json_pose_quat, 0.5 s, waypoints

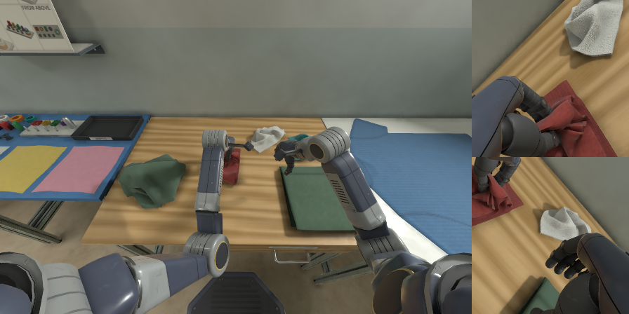R 495 -171 243, 0 0 -100, 97 25 0, 55, tips 15 12 124, 21 82 125, 4 82 125, -13 82 122, -28 84 109. L 596 28 174, 3 -1 -100, -99 16 -3, 2, tips 11 -37 125, 22 -54 126, 5 -55 126, -13 -48 122, -28 -49 110. Base. Head 0 49. Camera 112 -1 726, 66 0 -75, 0 -100 0
{"right": {"position": [0.495, -0.171, 0.243], "rotation": [0.001, -0.612, -0.791, 0.002], "gripper": 0.055, "thumb": [0.015, 0.012, 0.124], "index": [0.021, 0.082, 0.125], "middle": [0.004, 0.082, 0.125], "ring": [-0.013, 0.082, 0.122], "little": [-0.028, 0.084, 0.109]}, "left": {"position": [0.596, 0.028, 0.174], "rotation": [0.010, -0.650, 0.760, -0.013], "gripper": 0.002, "thumb": [0.011, -0.037, 0.125], "index": [0.022, -0.054, 0.126], "middle": [0.005, -0.055, 0.126], "ring": [-0.013, -0.048, 0.122], "little": [-0.028, -0.049, 0.110]}, "base": [0.000, 0.000, 0.000], "head": [0.002, 0.852]}

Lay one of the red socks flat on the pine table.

{"left": {"position": [0.602, 0.027, 0.158], "rotation": [0.012, -0.659, 0.752, -0.014], "gripper": 0.000, "thumb": [0.020, -0.076, 0.105], "index": [0.019, -0.032, 0.116], "middle": [0.005, -0.043, 0.120], "ring": [-0.013, -0.047, 0.122]}, "head": [0.001, 0.852]}
